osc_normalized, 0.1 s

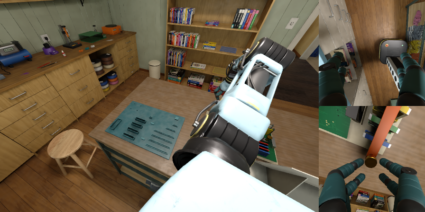R 113 -782 157, 4 -7 -100, 84 54 -1, 30, tips 19 -24 131, 19 23 131, -19 23 131, -19 -23 131. L 299 357 230, 0 0 -100, 0 -100 0, 112, tips 19 66 131, 19 -66 131, -19 -66 131, -19 66 131. Base. Head -55 44. Camera 98 -68 660, 41 -59 -70, -82 -57 0

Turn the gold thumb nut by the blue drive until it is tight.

[0.010, 0.021, -0.001, 0.001, -0.003, 0.345, 0.46, 0.000, 0.000, 0.000, 0.000, 0.000, 0.000, 0.000, 0.000, 0.000, 0.000, 0.000, 0.000, 0.000, 0.000, 0.000, 0.000, 0.000, 0.000, -1.00, 0.000, 0.000, 0.000, 0.000, 0.000, 0.000, 0.000, 0.000, 0.000, 0.000, 0.000, 0.000, 0.000, 0.000, 0.000, 0.000, 0.000]
